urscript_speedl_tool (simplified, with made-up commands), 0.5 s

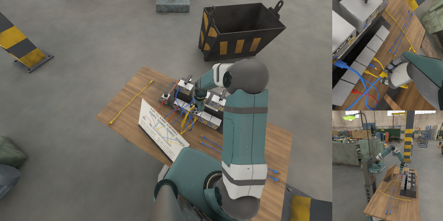R 183 770 409, -45 87 20, 61 46 -64, 8, tips 15 34 124, 22 59 125, 4 56 125. Base. Head 34 63. Camera 1811, 0 89 45, 100 0 0

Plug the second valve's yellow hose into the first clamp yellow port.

speedl(in_tool([0.087, -0.145, 0.113, 0.01, -0.13, -0.24]), a=5)
rq_move(255)
set_thumb([0.000, 0.000, 0.000])
set_index([0.000, 0.000, 0.000])
set_middle([0.000, 0.000, 0.000])
set_base([0.000, 0.000, 0.000])
set_head([0.00, 0.00])
